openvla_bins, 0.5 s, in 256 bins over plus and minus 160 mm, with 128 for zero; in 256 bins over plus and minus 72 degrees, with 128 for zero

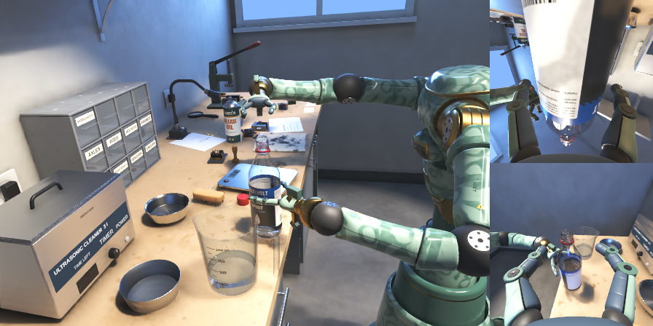R 31 -124 870, -7 52 -85, -99 3 10, 52, tips 0 -32 96, 0 31 97. L 54 65 830, -64 -27 72, -76 31 -57, 83, tips 0 50 96, 0 -50 97. Camera 519, -7 -91 -41

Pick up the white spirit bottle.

128 128 128 128 128 128 160 128 128 128 128 128 128 123 126 134 128 128 128 255 128 128 128 128 128 128
